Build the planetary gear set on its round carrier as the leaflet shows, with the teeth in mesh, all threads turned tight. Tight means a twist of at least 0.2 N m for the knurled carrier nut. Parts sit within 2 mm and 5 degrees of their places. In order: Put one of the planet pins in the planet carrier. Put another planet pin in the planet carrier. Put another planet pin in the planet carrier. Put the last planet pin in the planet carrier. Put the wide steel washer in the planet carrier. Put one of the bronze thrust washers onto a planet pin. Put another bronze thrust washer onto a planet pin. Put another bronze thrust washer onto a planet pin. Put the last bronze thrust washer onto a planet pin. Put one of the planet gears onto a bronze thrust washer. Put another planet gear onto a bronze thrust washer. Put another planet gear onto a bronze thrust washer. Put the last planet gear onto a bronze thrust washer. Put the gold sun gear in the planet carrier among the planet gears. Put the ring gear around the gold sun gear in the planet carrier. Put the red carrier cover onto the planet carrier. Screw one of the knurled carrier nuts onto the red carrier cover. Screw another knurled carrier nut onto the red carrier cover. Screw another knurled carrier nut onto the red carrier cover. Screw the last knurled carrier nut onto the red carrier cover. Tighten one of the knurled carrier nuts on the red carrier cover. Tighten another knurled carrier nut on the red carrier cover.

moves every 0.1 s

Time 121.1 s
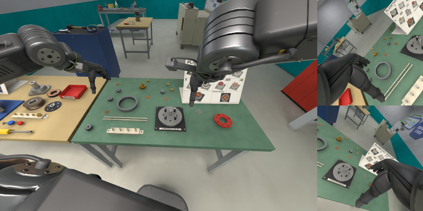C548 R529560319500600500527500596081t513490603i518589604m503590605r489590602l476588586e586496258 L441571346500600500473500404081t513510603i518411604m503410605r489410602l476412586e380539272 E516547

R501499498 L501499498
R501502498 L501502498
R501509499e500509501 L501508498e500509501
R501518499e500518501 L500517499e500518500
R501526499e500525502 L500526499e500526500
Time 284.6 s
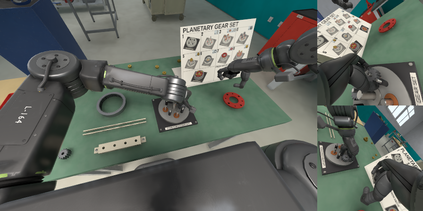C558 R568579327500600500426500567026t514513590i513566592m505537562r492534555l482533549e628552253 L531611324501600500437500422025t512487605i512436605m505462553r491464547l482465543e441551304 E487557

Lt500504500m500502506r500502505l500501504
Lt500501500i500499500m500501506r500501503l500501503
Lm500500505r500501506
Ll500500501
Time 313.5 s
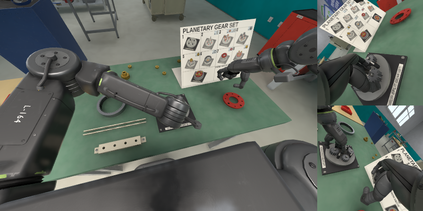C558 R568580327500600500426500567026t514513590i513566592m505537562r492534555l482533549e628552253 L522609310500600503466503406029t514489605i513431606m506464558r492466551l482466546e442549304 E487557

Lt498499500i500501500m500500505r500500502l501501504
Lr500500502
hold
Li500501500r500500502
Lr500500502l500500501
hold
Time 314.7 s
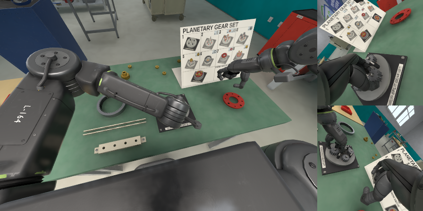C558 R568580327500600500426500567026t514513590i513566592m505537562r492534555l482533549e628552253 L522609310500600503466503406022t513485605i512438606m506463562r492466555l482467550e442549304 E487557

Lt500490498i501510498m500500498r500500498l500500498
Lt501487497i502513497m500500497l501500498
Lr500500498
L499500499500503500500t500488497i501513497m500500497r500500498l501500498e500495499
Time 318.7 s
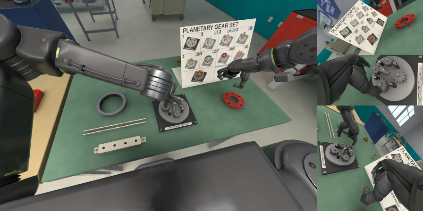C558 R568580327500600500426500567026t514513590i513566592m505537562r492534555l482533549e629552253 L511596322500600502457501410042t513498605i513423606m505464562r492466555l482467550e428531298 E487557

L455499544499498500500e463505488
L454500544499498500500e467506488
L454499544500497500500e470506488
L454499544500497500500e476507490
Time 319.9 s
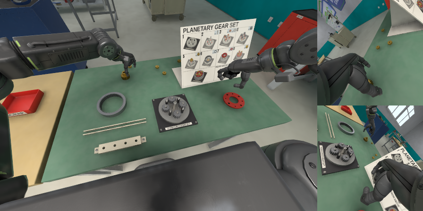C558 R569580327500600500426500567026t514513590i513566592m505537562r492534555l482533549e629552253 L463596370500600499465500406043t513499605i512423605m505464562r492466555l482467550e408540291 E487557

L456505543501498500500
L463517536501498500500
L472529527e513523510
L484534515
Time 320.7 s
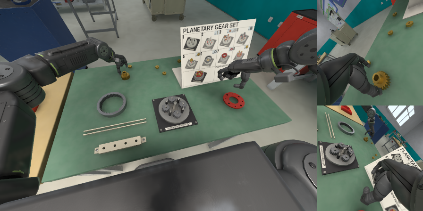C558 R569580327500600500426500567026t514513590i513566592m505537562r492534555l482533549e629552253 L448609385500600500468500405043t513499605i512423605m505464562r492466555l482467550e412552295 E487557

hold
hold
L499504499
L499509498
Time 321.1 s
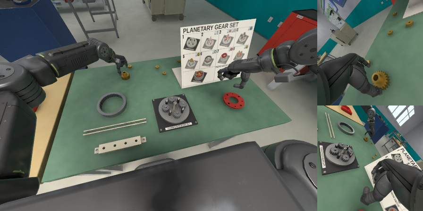C558 R569580327500600500426500567026t514513590i513566592m505537562r492534555l482533549e629552253 L448610385500600500468500405043t513499605i512423605m505464562r492466555l482467550e412552295 E487557

L499513498
L499514498
L499514498
L499514499
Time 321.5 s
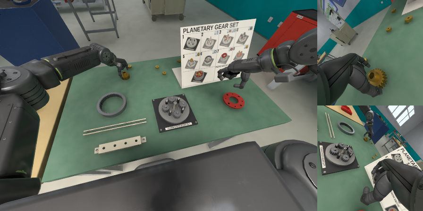C558 R569580327500600500426500567026t514513590i513566592m505537562r492534555l482533549e629552253 L448615385500600500468500405043t513499605i512423605m505464562r492466555l482467550e413555295 E487557

L499514499
L500512499
L500508499
hold
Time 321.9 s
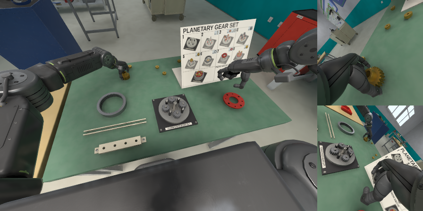C558 R569580327500600500426500567026t514513590i513566592m505537562r492534555l482533549e629552253 L448619386500600500468500405043t513499605i512423605m505464561r492466555l482467550e413558296 E487557

L499502498
Lt500498500i500502500
Lt500496500i500504500
Lt500496500i500504500
Lt500496500i500504500
Lt500496500i500504500
Li500504500
Lt500497500i500504500
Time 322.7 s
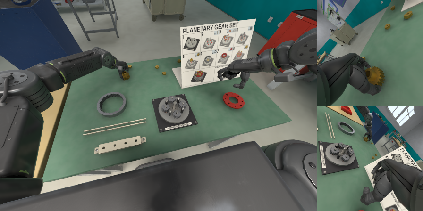C558 R568580327500600500426500567026t514513590i513566592m505537562r492534555l482533549e629552253 L448619386500600500468500405034t513493605i513430605m505464561r492466555l482467550e413558296 E487557

Lt500501500i500505500
Li500505500
Lt500495500i500505500
Lt501481498i502517497m500500499r500500498l500499498
Lt502469494i503528492m500500497l501500498
Lt503467492i504531490r500500497
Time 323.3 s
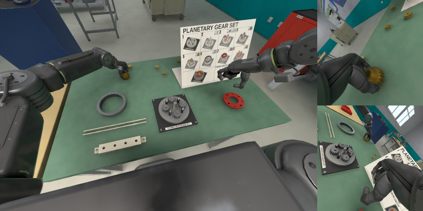C558 R568580327500600500426500567026t514513590i513566592m505537562r492534555l482533549e629552253 L448619385500600500468500405028t513490604i513435605m505463559r492466554l482467548e413558296 E487557

Lt502466491i504533489m500500497l501500498
Lm500500497r500500498
Lr500500498l500500498
Lt503467491m500500497r500500498l500500498
hold
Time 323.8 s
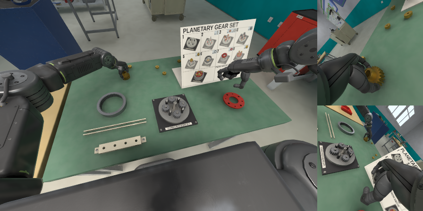C558 R569580327500600500426500567026t514513590i513566592m505537562r492534555l482533549e629552253 L448619385500600500468500405027t513489604i514435605m505463555r492466551l482467546e413558296 E487557

L500499498m500500498r500500498l500500498
L500492498
L500482498
L500469498i502532489m500499499r500499498l500499499
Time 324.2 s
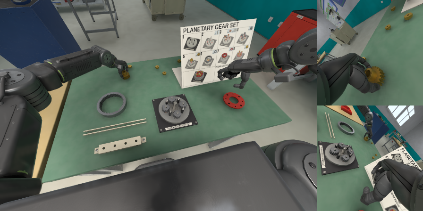C558 R569580327500600500426500567026t514513590i513566592m505537562r492534555l482533549e629552253 L448616385500600500468500405027t513489605i515435605m505463554r492466549l482467544e413557295 E487557

L502460496501501499500e496479499
L509452490500503500500e495472496
L518450482500506500500t509467491i491531488r499499499l500499499
L530457472500509500500t514467490i488531487
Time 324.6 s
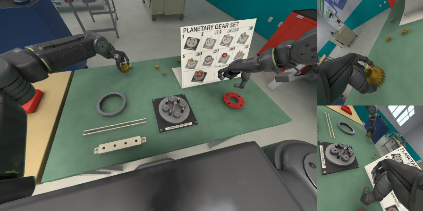C558 R569580327500600500426500567026t514513590i513566592m505537562r492534555l482533549e629552253 L452600381500600501464500407026t508488604i518436605m505462553r492465547l482466543e410547294 E487557

L538469465500511500500t517467490
L544482459500512499500t504467490i504531489r500499500l500499500
L546491457499513499500e497488496
L547496456499513499500e500489498
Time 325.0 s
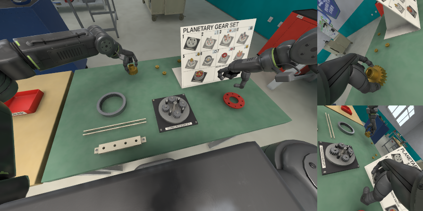C558 R569580327500600500426500567026t514513590i513566592m505537562r492534555l482533549e629552253 L468594368500600501451501413026t511489604i526438605m505462553r491464547l482465543e407541291 E487557

L547498456499514500500e503491500
L547498456499514500500t510468491e506493502
L548499456499514500500t515468491e509494504
L548499456499513499500e512494506
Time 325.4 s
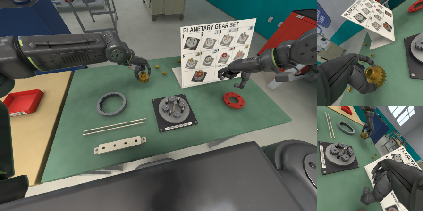C558 R569579327500600500426500567026t514513590i513566592m505537562r492534555l482533549e629552253 L484594353499600501437500422024t508487604i529439605m505462553r491464547l482465543e409538291 E487557

L548498456500513499500t516468491i488530488e514494507
L548499456500513499500e516495508
L547499456500514500500e519496509
L547499456499514500500t500467491i501531489e522496510
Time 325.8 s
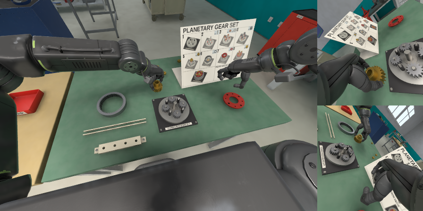C558 R568580327500600500426500567026t514513590i513566592m505537562r492534555l482533549e629552253 L501594338500600501425500433027t523489604i511437605m505462553r491464547l482465543e414536294 E487557

L547498456499514500500e526496511
L545498458499513499500t492467491e528497511
L542499460500512499500e528498510
L531503470500509499500e523501508
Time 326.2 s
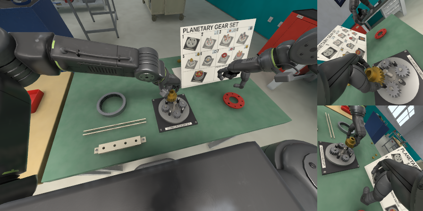C558 R568580327500600500426500567026t514513590i513566592m505537562r492534555l482533549e629552253 L517595324500600500416500446027t514489605i512436605m505462553r491464547l482465543e424534298 E487557

L520507479500506500500e516503506
L509507490e509504504
Lt502467490e504503502
L500500498
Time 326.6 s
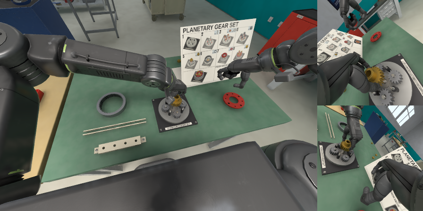C558 R568580327500600500426500567026t514513590i513566592m505537562r492534555l482533549e629552253 L521597321500600500414500449027t513489605i513436605m505462553r491464547l482465543e428535299 E487557

L499498498500500499500
hold
hold
L500499499499500500500
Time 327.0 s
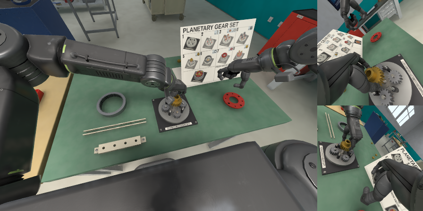C558 R568580327500600500426500567026t514513590i513566592m505537562r492534555l482533549e629552253 L521597321500600500414500449027t513489605i513436605m505462553r491464547l482465543e427535299 E487557

L500500500496501499500
L500501501493503497500t503467490
L499503501493502497500
L499504500
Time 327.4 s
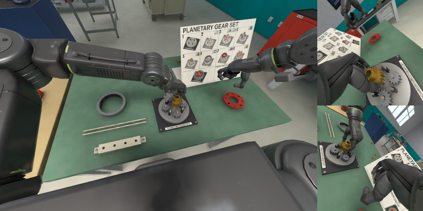C558 R568580327500600500426500567026t514513590i513566592m505537562r492534555l482533549e629552253 L521598321503600493413499451027t514489605i513436605m505462553r491464547l482465543e427538300 E487557

L499504499
L499505499
L500506499
L500506499
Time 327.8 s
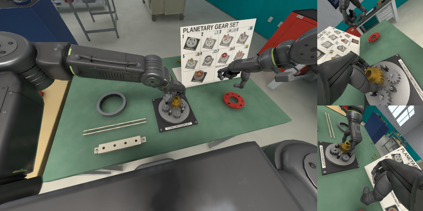C558 R568580327500600500426500567026t514513590i513566592m505537562r492534555l482533549e629552253 L521600321503600492413499451028t514490604i512436605m505462553r491464547l482465543e427540300 E487557

L500505499
L500505499
L500505499
L500505499
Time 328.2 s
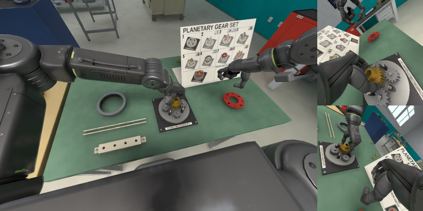C558 R568580327500600500426500567026t514513590i513566592m505537562r492534555l482533549e629552253 L521603321503600492413499451028t514490604i512436605m505462553r491464547l482465543e427541300 E487557

L500505499
L500505499
L500505499e503501501
L500506499e503501501
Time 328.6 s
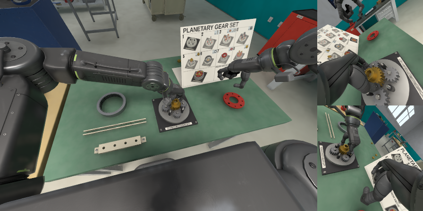C558 R568580327500600500426500567026t514513590i513566592m505537562r492534555l482533549e629552253 L521605321503600492413499451028t514490604i512436605m505462553r491464547l482465543e427542301 E487557

L500506499
L500505499
hold
L500500499
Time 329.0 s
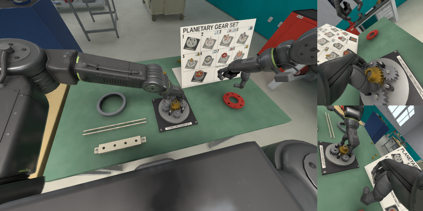C558 R568580327500600500426500567026t514513590i513566592m505537562r492534555l482533549e629552253 L521607321503600492413499451028t514490604i512436605m505462553r491464547l482465543e428543301 E487557

hold
L500499499
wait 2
L500500499t501469492i504528491m500500501
Lt500482497i502514497m500501504r500500502l501501503
Lt499497500i500498500m500499506r500503505l501502505
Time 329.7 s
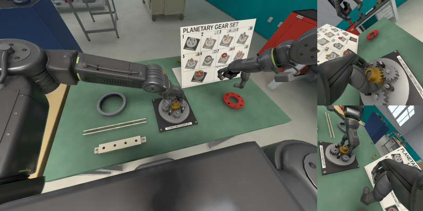C558 R568580327500600500426500567026t514513590i513566592m505537562r492534555l482533549e629552253 L521607321503600493413499451029t514491604i513436605m505463555r492464548l482465544e428543301 E487557

Lt499503500i499492500m500501508r500502504l501502506
Li500492500r500501503
Li500493500m500501504r500500502l500501502
Li500495500l500500501
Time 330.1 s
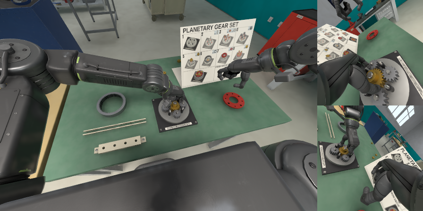C558 R568580327500600500426500567026t514513590i513566592m505537562r492534555l482533549e628552253 L521607321503600492413499451035t513493604i513427605m505464562r492466553l482467549e428543301 E487557

Lr500500502l500500501
hold
Lr500500502
Li500501500
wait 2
Rt500500501i500501501 Li500502500
Rt501497506i499505507
Rt501490512i499514512 Li500502500
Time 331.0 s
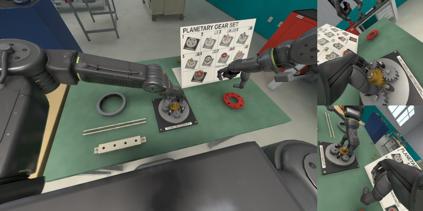C558 R568580327500600500426500567029t514511594i512570596m505537562r492534555l482533549e629552253 L521607321503600492413499451035t513493604i513427605m505464562r492466555l482467550e428543301 E487557

Rt499482512i500519510 Li500502500
Rt499480507i501514505 Li500502500
Rt500486502 Li500502500
Rt499494500 Li500502500
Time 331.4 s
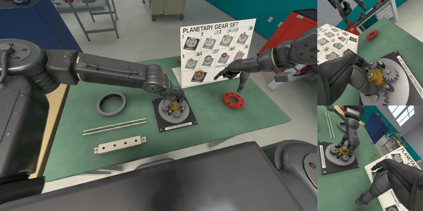C558 R568580327500600500426500567059t514490604i513587604m505537562r492534555l482533549e629552253 L521607321503600492413499451035t513493604i513428605m505464562r492466555l482467550e428543301 E487557

Rt499498500i500502500
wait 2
R490499501500502500500t500505501i500490501l501499501 L499491498
R479500504500504500500t500511501i500489501 L498481498
R464501507500506500500t500513501i500489500 L494472498501499500500
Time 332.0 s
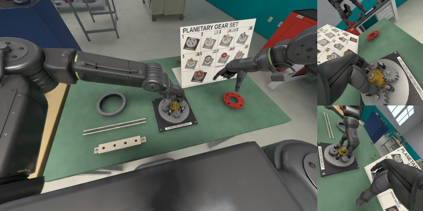C558 R566580328500600500427500569053t513493604i513580605m505537562r492534555l482533550e628552256 L521604321503600492413499450034t513493604i513429605m505464562r492466555l482467550e427542301 E487557

R452503510500508500500i500490500 L486470498501496501500t500497500i500503500
R443504511501510500500t500506499i500487500 L469477497502490501500t500495500i500506500
R439506512501511500500t500504498i500492500 L453487495503484501500e463481480
R437508511501511500500t500509499i500495500 L442495494503480502500t500495500i500504500
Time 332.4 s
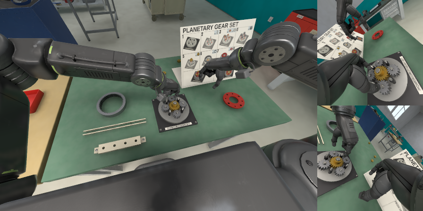C558 R548581332500600500435500576035t513504604i513567605m505537562r492534555l482533550e624552275 L512596321503600495419500442028t513490604i513434605m505464562r492466555l482467550e419536296 E487557

R437510510501511500500t500501500i500498500 L439499493503478502500t500496500i500502500
R438511509501512501500t500505500i500493499m500500499r500500499l500500499e460505569 L438500493503478503500i500503500
R438512509501512501500i500498500m500500501r500500501l500501500 L438500493503478503500t500489498i501512498m500500498r500500499l500500499
R438513508501513501500t500505500r500500501l500501500 L438499493502478502500t500498500i500502500m500499500r500500501l500501500
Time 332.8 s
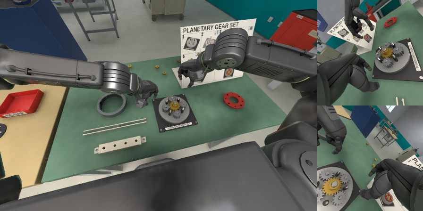C558 R526586336500600500447500585027t513510604i513562605m505537562r492534555l482533550e612554299 L491596319501600500437501423021t513484604i513439605m505464562r492466555l482467550e403534286 E487557

R438514507501513500500t500505500m500500501r500500501l500500501 L437500493500478501500t500501500i500498500m500500501
R438514507500513500500i500496500r500500499l500499500e438463547 L437500493500478501500m500500501r500500501l500500501e460504458
R438514507501512500500t500501500i500500501r500500499e434450539 L437500493500478501500e463504455
R440513508501512500500t500503500i500497500e429450531 L437500493500478501500e467506453
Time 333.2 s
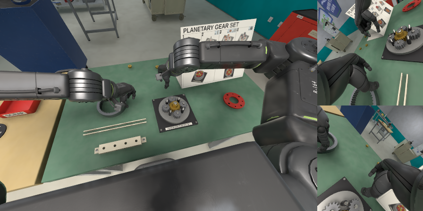C558 R504591338500600499460501592022t513514604i513562605m505537563r492534555l482532550e590546317 L469596317501600501459501409022t513485604i513437605m505463563r492466556l482467550e389536271 E487557

R440513508501513500500t500501500i500502500e424460524 L437501493499478501500
R440512509501513500500e420463516 L439507494499478501500
R439511508501513500500e417464507 L442516494499479501500
R439509508501513500500e416469499 L455530495500484501500
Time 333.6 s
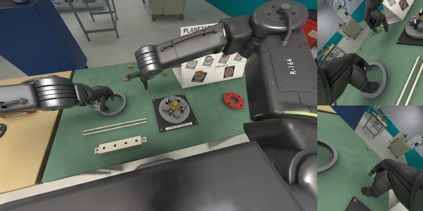C558 R483596341500600499475501597022t513515604i513563605m505537563r492534555l482532550e563532324 L448598315501600500485501401022t513485604i513437605m505463562r492466556l482467550e379540254 E487557

R439507508501513500500e418478493 L469540496500489501500
R440505509501513500500e422489489 L485541498500494501500
R440504510501513501500e429508490 L494533499
R439505509501513501500e436532493 L500519499
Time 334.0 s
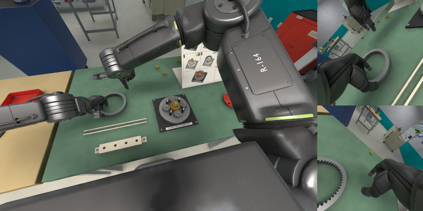C558 R461598345501600500491500600022t513515604i513564605m505537563r492534555l482532550e535528321 L440611314500600500495500400022t513485604i513437605m505463562r492466556l482467550e377547251 E487557

R442511508501513501500e441545492
R455524506501510501500e451550492
R469536504501507501500e462546491
R484538502e480541495
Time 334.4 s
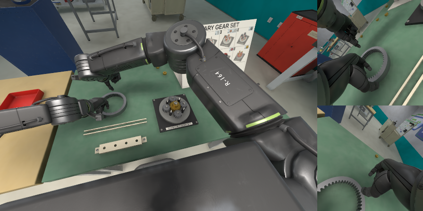C558 R444605347501600500503500600022t513515604i513564605m505537563r492534555l482532550e518543318 L440614314500600500495500400022t513485604i513437605m505463562r492466556l482467550e377548251 E487557

R495531501e489531498
R501519500e497521501
Re499511501
hold
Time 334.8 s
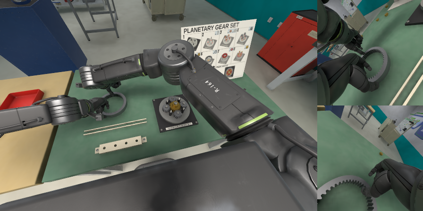C558 R442614347500600500505500600022t513515604i513564605m505537563r492534555l482532550e515552318 L440614314500600501495501400022t513485604i513437605m505463562r492466556l482467550e377548252 E487557

hold
R501499500
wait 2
L502499500
L503499500
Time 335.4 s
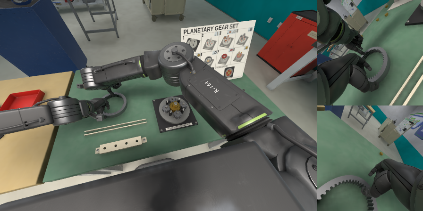C558 R442615347500600500505500600022t513515604i513564605m505537563r492534555l482532550e515553318 L440615314500600500495500400022t513485604i513437605m505463562r492466556l482467550e377549252 E487557

hold
hold
hold
R500506498 L500506498
R500512498 L500512497
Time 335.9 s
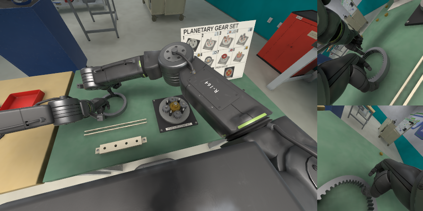C558 R442615347500600500505500600022t513515604i513564605m505537563r492534555l482532550e515553318 L440615314500600500495500400022t513485604i513437605m505463562r492466556l482467550e377549252 E487557

R500516498 L500516497
R501515498e498517499 L500516498
R501510499e499514499 L501511499
Re498507499
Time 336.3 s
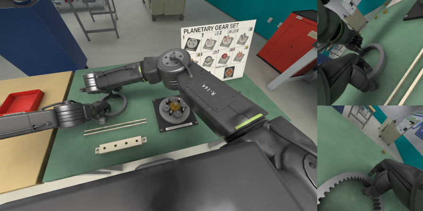C558 R441620347500600500505500600022t513515604i513564605m505537563r492534555l482532550e515558317 L440620314500600500495500400022t513485604i513437605m505463562r492466556l482467550e377551253 E487557

hold
Rt500502500i500497500 Lt500497500i500502500
Rt500505500i500495500 Lt500495500i500504500
Lt500495500
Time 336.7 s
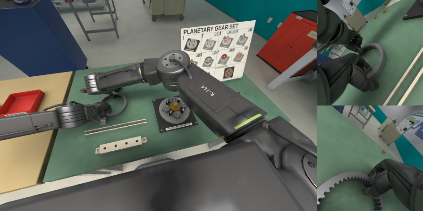C558 R441621347500600500505500600020t513517604i513561605m505537563r492534555l482532550e514558317 L440621314500600500495500400020t513483604i513438605m505464562r492466556l482467550e377552253 E487557

Rt500504500i500495500 Lt500496500i500504500
Rt500503500i500495500 Lt500496500i500504500
Rt500503500i500495500
Rt500504500i500495500 Lt500497500i500504500
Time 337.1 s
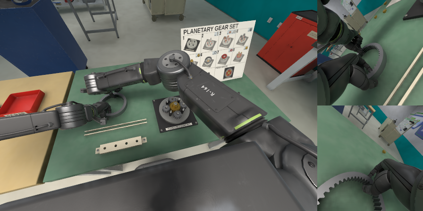C558 R441621347500600500505500600012t513521604i513556605m505537563r492534555l482532550e514558317 L440621314500600500495500400013t513478604i513443605m505464562r492466556l482467550e377552253 E487557

Ri500495500 Lt500496500i500504500
Rt499504500i500495500 Li500504500
Rt499504500i500495500 Lt500496500i500504500
Rt500504500i500499500 Lt500496500i500504500
